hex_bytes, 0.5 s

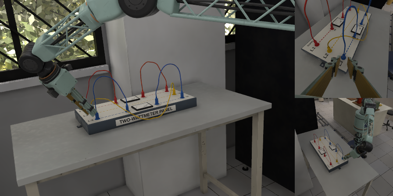R -298 415 1217, 41 81 43, 72 1 -69, 30. Camera 521, -3 30 95, 100 9 0

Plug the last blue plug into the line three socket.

7FFA843D27FF7F97EED4D
